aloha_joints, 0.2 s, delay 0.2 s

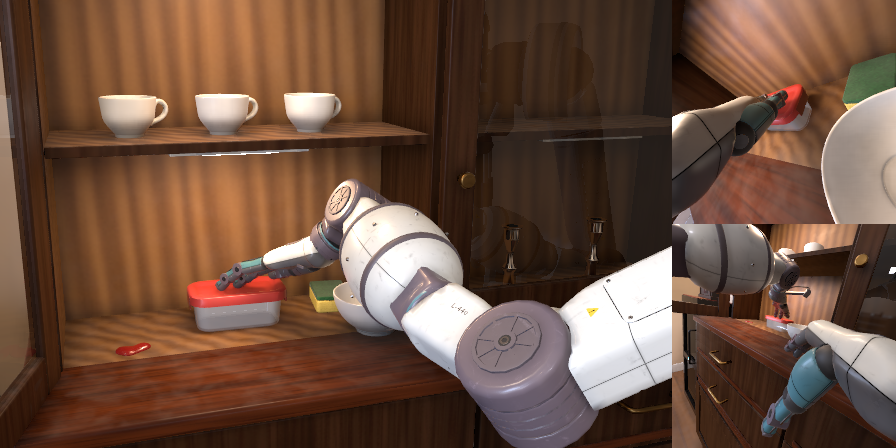R joints 7 16 -42 132 -38 -63 69, 505 29 938, 54 29 -79, 83 -28 47, 119, tips 21 -14 152, 30 130 154, 6 130 154. L joints 68 20 -56 82 19 -71 40, 876 39 964, 15 11 -98, -98 12 -14, 34, tips 73 -128 92, 38 -176 121, 9 -188 125. Torso joints 539. Camera 295 1029 1418, 42 -87 -24, -90 -44 1
[1.181, 0.354, -0.976, 1.423, 0.336, -1.243, 0.702, 0.28, 0.073, -0.128, 0.092, 0.038, -0.176, 0.121, 0.009, -0.188, 0.125, 0.124, 0.276, -0.727, 2.304, -0.672, -1.101, 1.201, 1.00, 0.021, -0.014, 0.152, 0.030, 0.130, 0.154, 0.006, 0.130, 0.154, 0.539]

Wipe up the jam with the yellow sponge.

[1.207, 0.392, -0.942, 1.520, 0.396, -1.352, 0.671, 0.28, 0.073, -0.128, 0.092, 0.038, -0.176, 0.120, 0.006, -0.188, 0.127, 0.124, 0.275, -0.728, 2.304, -0.673, -1.101, 1.200, 1.00, 0.021, -0.014, 0.152, 0.030, 0.130, 0.154, 0.006, 0.130, 0.155, 0.540]
